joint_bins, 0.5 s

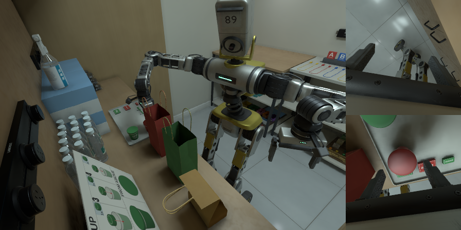R joints 106 61 -110 109 -84 82 -121, 418 -282 991, 0 0 -100, -22 -97 0, 78. L joints 105 95 -86 125 -80 106 -119, 291 396 1072, 0 0 -100, 50 -87 0, 110. Torso joints 446. Base. Camera 818 458 1574, -50 -64 -57, -74 66 -9

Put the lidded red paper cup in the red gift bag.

125 128 128 129 126 126 120 181 128 128 128 128 128 128 128 255 128 128 128 128
